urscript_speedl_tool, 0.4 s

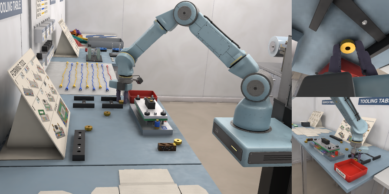R -68 461 1528, 0 100 0, -85 0 52, 26. Base. Camera 480, 2 27 96, 100 -7 0

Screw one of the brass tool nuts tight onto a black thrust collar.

speedl(in_tool([0.010, -0.022, -0.106, 0.00, 0.00, -0.33]), a=5)
rq_move(255)
set_base([0.000, 0.000, 0.000])
